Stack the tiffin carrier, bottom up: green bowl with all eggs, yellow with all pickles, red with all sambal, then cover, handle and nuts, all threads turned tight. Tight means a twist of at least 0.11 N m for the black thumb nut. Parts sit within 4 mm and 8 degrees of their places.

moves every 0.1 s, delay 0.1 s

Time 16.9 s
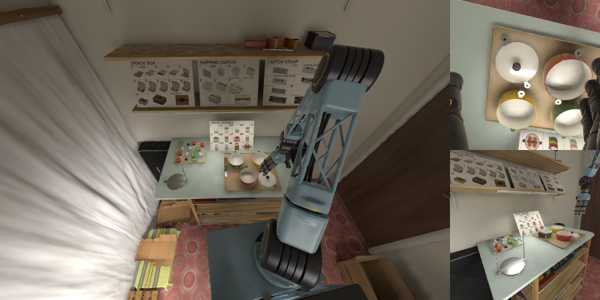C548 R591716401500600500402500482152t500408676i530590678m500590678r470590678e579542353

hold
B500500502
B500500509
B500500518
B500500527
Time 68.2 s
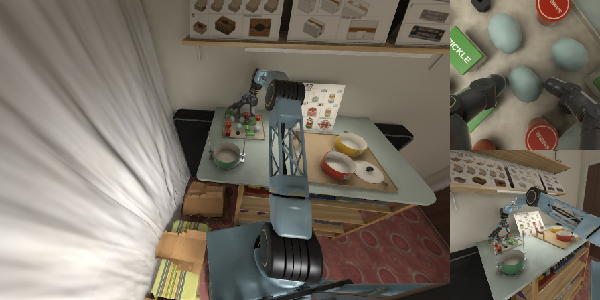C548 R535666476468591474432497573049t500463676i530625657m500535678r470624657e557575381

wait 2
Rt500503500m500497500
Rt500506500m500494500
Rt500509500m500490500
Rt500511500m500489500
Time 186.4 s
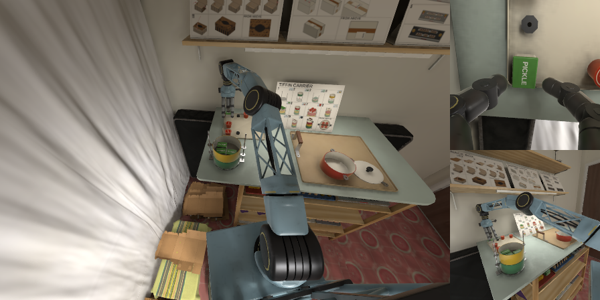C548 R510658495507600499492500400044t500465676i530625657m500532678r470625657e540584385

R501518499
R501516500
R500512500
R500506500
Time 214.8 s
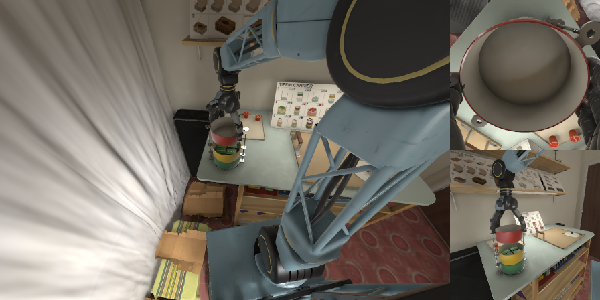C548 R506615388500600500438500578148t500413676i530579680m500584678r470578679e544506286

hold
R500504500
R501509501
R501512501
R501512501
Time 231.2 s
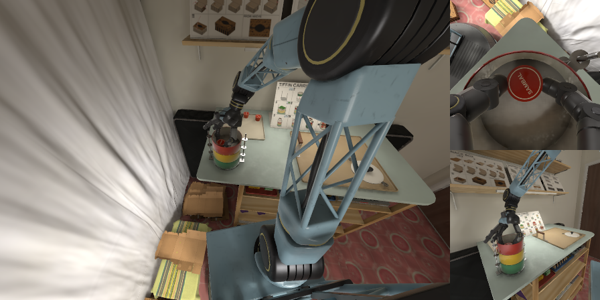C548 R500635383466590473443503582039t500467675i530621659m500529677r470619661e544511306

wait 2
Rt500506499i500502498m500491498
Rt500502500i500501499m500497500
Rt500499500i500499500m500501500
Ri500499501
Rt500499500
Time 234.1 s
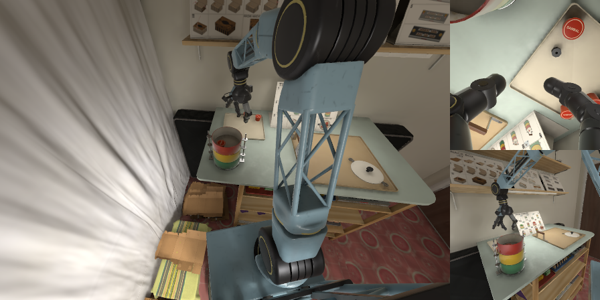C548 R529627427516599500458507590048t500463676i530625657m500535678r470624657e539516320

R531524544508502489500
R531523543507501491500
R531522544506501492500
R530522546505501493500
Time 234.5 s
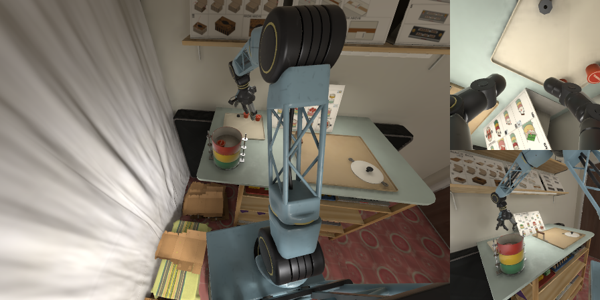C548 R543637448531595508462504592048t500463676i530625657m500535678r470624657e536525337

R529522547504501495500
R529522547504500496500
R529523547503500496500
R527524546503500497500
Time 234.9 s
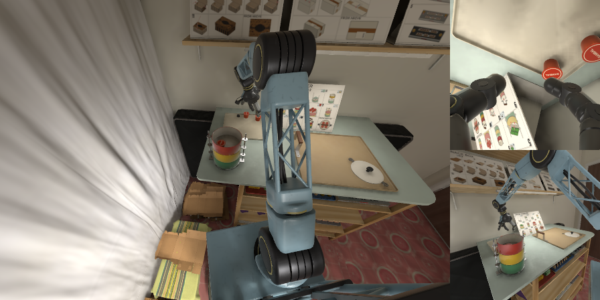C548 R554644465537592511463503593048t500463676i530625657m500535678r470624657e536534348

R524525542503500498500
R521525536503500498500
R515523524
R508518513
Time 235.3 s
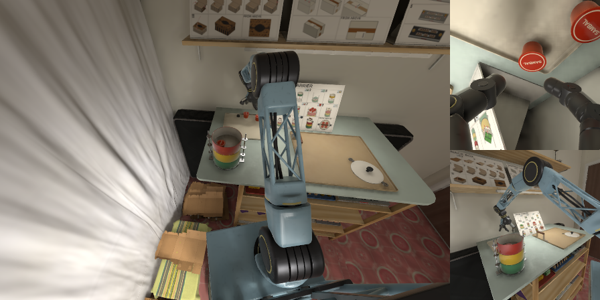C548 R563654481540591513464502593048t500463676i530625657m500535678r470624657e537548363

R503509504
R500503501
hold
hold
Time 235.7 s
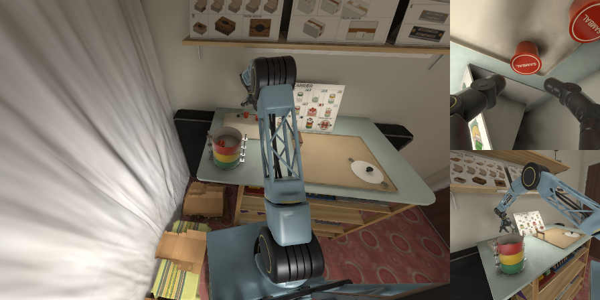C548 R565657483540591514464502593048t500463676i530625657m500535678r470624657e538551366

R499505500t500498500m500502500
R498511500t500496500m500504500
R498517500
R499518500
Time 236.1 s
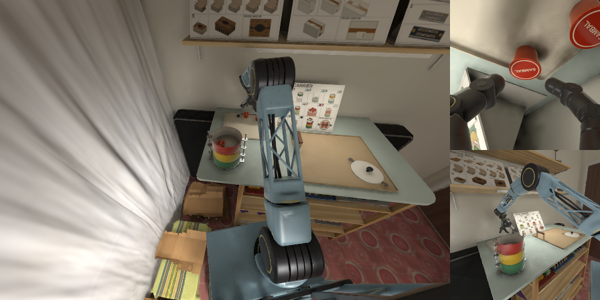C548 R564660483540591514464502593053t500461676i530625657m500537678r470624657e537552367

R499516500
R499513500
R500508500
hold
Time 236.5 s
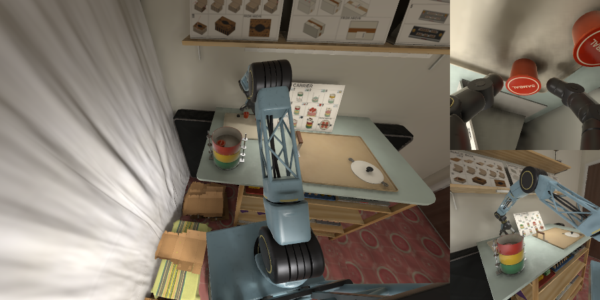C548 R564666483540591514464502593056t500460676i530625657m500538678r470624657e537555369

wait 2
Rt500502500m500499500
Rt500505500m500495500
Rt500508500m500492500
Rt500511500m500489500
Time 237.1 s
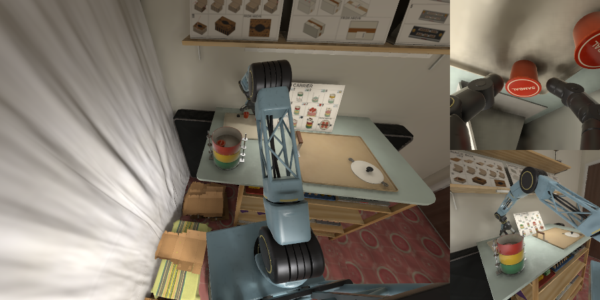C548 R564667483540591514464501593053t500461676i530625657m500537678r470624657e537555369

Rt500512500m500489500
Rt500501499i500499501m500498499r500499501
Rt500502499i500496503m500493498r500495504
Rt500505498i500493506m500488496r500493506
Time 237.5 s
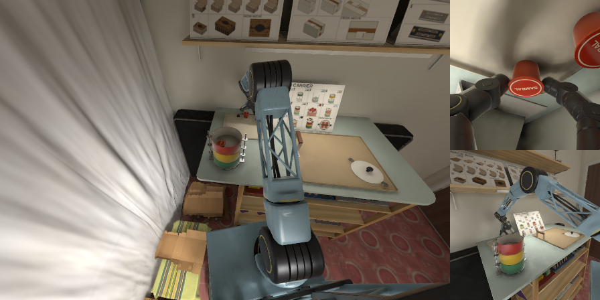C548 R564667483540591514464501593040t500468676i530625657m500532679r470624657e537555369

Rt500506498i500493506m500489497r500492506
Rt500509498i500492506m500488497r500492506
Ri500492506r500492506
Rt500508498i500492506r500492505
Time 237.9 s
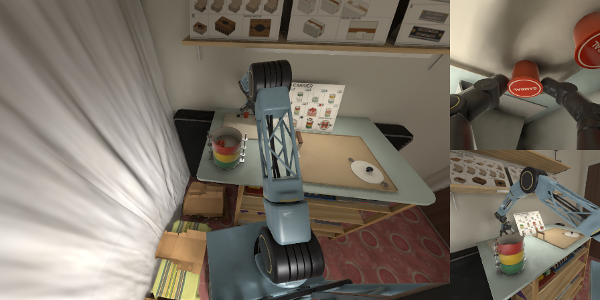C548 R564667483540591514464501593039t500468676i530617664m500530678r470616664e537555369

Ri500492505r500492505
Ri500503498r500505496
Rr500505496
Ri500505496
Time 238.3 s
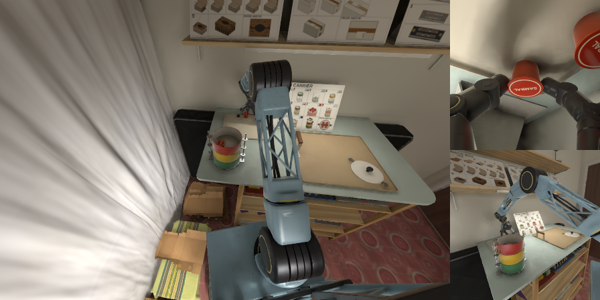C548 R564667483540591514464501593039t500468676i530608670m500530678r470608669e537555369

Ri500504497r500505496
Ri500504497r500505496
Ri500505496r500504497
Ri500504497
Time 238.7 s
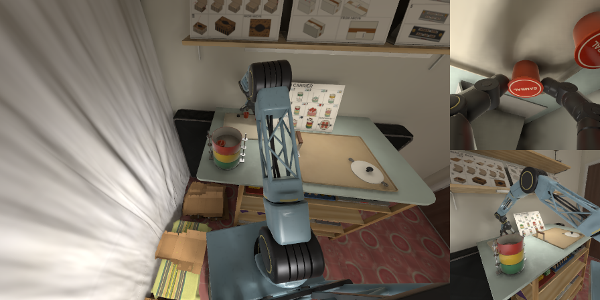C548 R564667483540591514464501593039t500468676i530616664m500530678r470616663e537555369

hold
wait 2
R499493498
R497486494500499500500
R492475484500498500500
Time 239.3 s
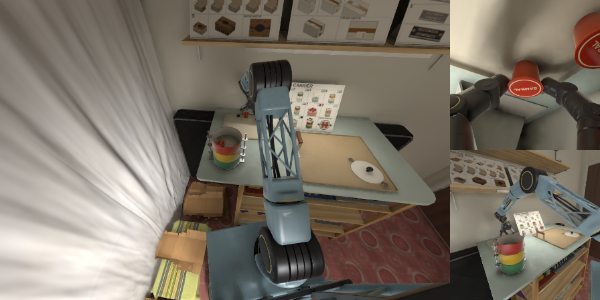C548 R563665483540591514464501593039t500468676i530620661m500530678r470617662e537553367

R487469473500497500500
R483464464500496500500
R480464459499496500500
R479465457499495500500
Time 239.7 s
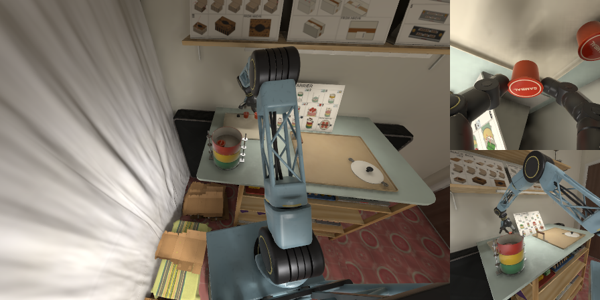C548 R558653471539590517459501591039t500468676i530620661m500530678r470617662e535538353

R478466456499495500500
R477466455499495500500
R477467456499495500500
R477468456499494500500
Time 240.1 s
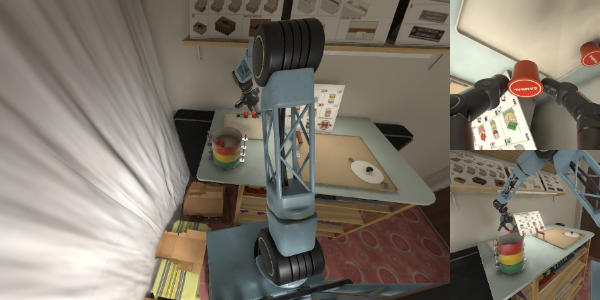C548 R550640455538590519453501588039t500468676i530620661m500530678r470617662e534527338

R477468456499494500500
R475469456499494500500
R473471456499494500500
R472474454498494500500
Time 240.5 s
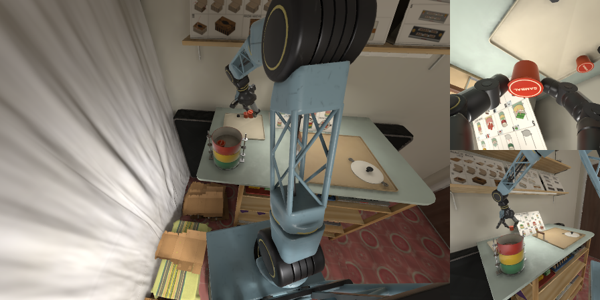C548 R540627437536590523445501583039t500468676i530620661m500530678r470617662e535516318

R472476453498494500500
R471481453499495500500
R469485452499496500500
R468492451499497500500
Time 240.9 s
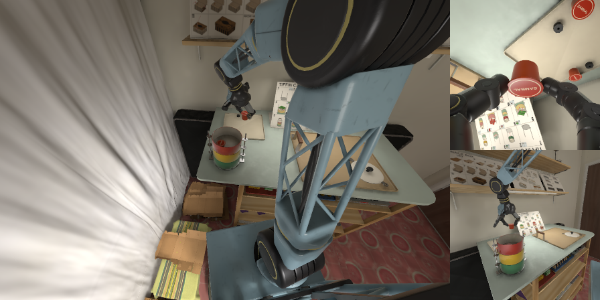C548 R527617416534590526437501578039t500468676i530620661m500530678r470617662e538508295

R468499452499497500500
R473511457
R478520466
R486522480
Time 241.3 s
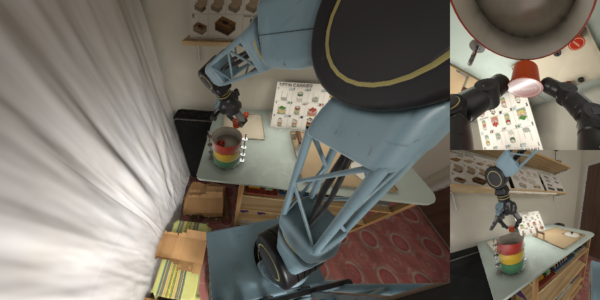C548 R515618397533590528434501575039t500468676i530620661m500530678r470617662e540506285

R494518491499500501500
R498510497
R500503500
R499500500
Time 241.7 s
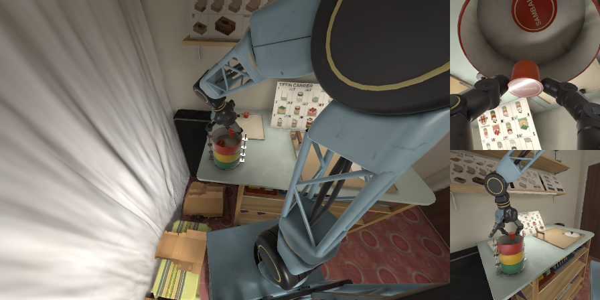C548 R512625393532591527434501575039t500468676i530620661m500530678r470617662e539507286

hold
R500501500
R501504500500500499500
R501509501
R500514501501500498500
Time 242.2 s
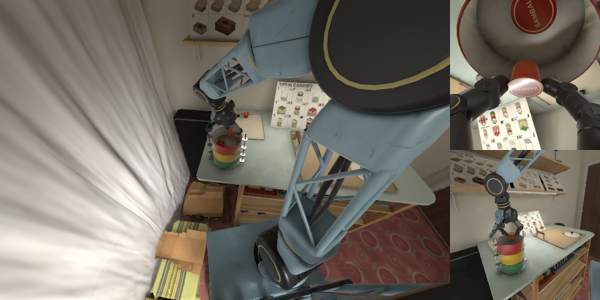C548 R512625393533591527434501575039t500468676i530620661m500530678r470617662e539507286

R501517501502500498500
R501517500
R501514500
R500511500500500500500
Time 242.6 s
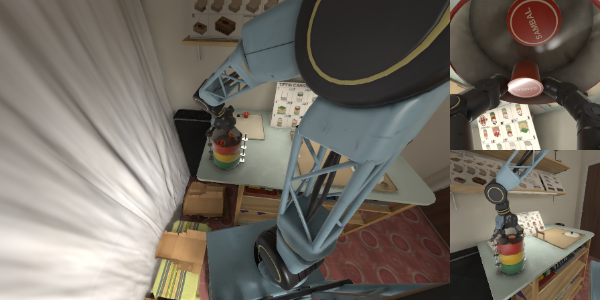C548 R513632393535589528434502575039t500468676i530620661m500530678r470617662e537507290

R500508500
R500505500
hold
hold
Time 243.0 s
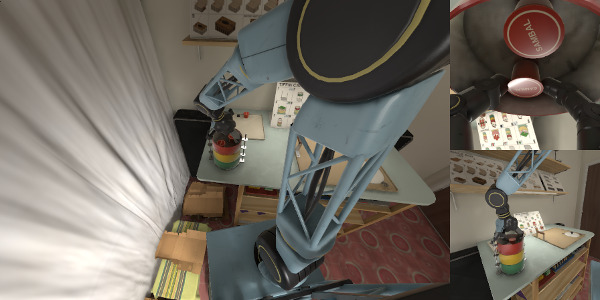C548 R513635393535589528434502575039t500468676i530620661m500530678r470617662e536508292

hold
Rt500504499i500501499m500494499
Rt500501500i500499500m500499500
Rt500499500i500499500m500501500
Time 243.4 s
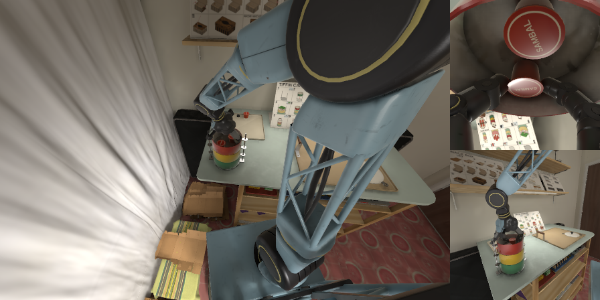C548 R512635394535589528434502575039t500468676i530620661m500530678r470617662e536508292

Rt500499500i500501499
Rt500499500i500502498m500500499
Rt500498500i500502498m500501500
Rt500497500m500502500
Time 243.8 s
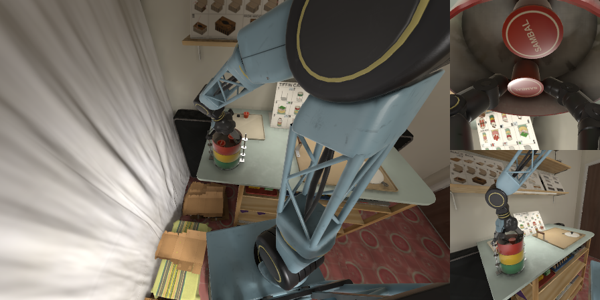C548 R512635394535589528434502575042t500467676i530617664m500532678r470617662e536508292

Ri500503498m500502500
Rm500501500
hold
R501497500i500505496
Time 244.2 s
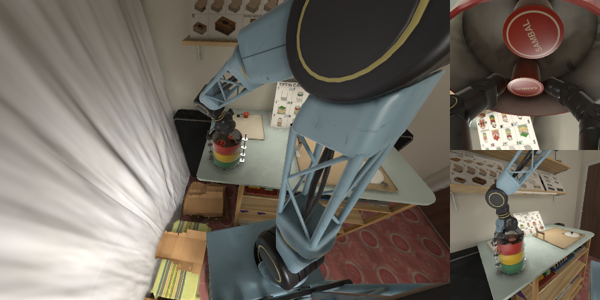C548 R512635394535589528434502575047t500464676i530617663m500534678r470617662e536508292

R501492500i500505496
R500486500r500501499
R500483500r500503498
R500479505498499500500r500504498
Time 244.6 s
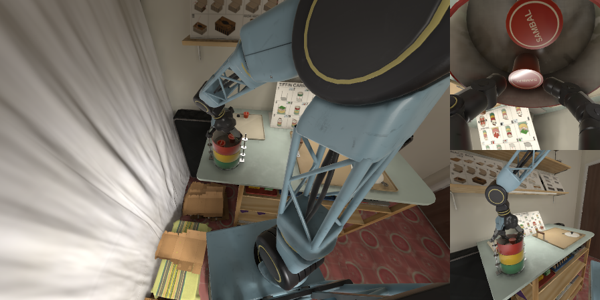C548 R513631394535589528434502575047t500464676i530622660m500534678r470618661e537507290

R501475514495497501500i500502498
R501474526491495502500r500503498
R501476537487492503500i500502498r500502498
R500483544485490504500m500501500r500502498
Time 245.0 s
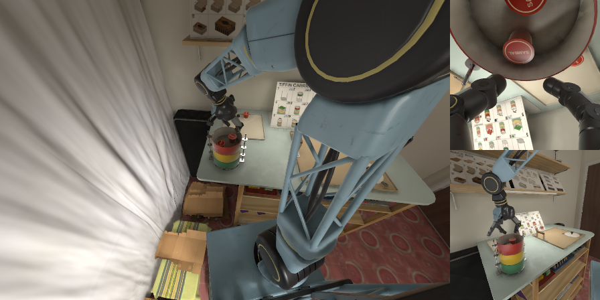C548 R513621401531592522430507571047t500464676i530623658m500534678r470622659e538507291

R500494546485490505500
R500506545485490506500r500501499
R499518544486490506500
R499528541486490507500
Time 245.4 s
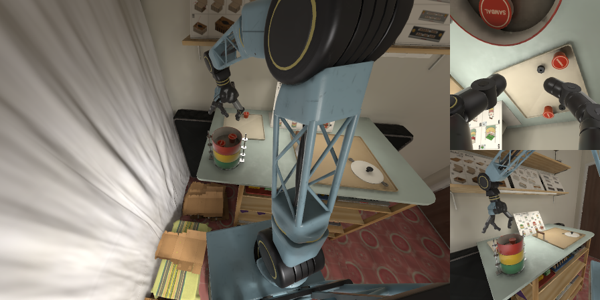C548 R512621421521598503418516555048t500464676i530624657m500535678r470624657e533515316

R498534537487489507500
R499536532487489508500
R498535527487490508500
R498532522487490509500
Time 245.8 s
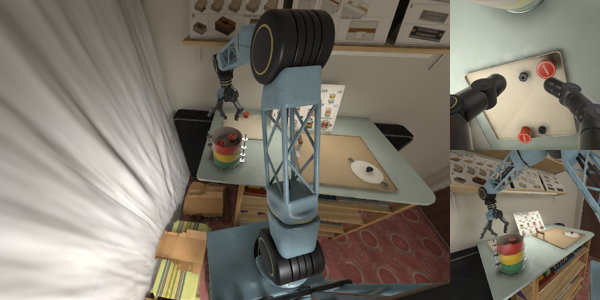C548 R511634433513598488410517540048t500464676i530624657m500535678r470624657e533524334

R497528518488490510500
R498525514489490510500
R498524511489490510500
R497525509488490511500
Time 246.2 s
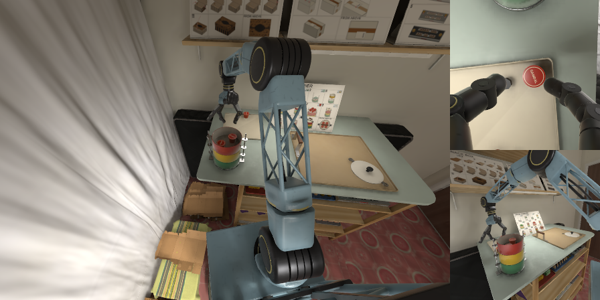C548 R510645440503596472403510524048t500464676i530624657m500535678r470624657e536538353

R497527507489491511500
R498525505491493509500
R498520502495496505500
R499512501498498502500
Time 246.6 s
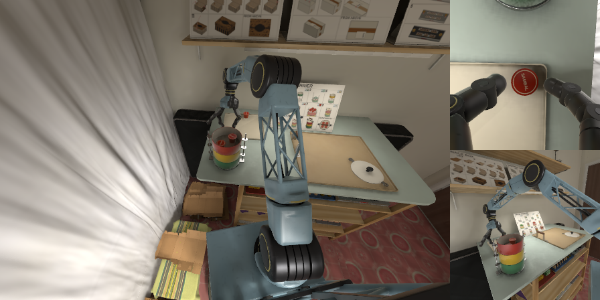C548 R508655442495591458401500511048t500464676i530624657m500535678r470624657e540551366

hold
hold
hold
R500506500500501500500t500496500m500503500
R500512501t500495500m500504500
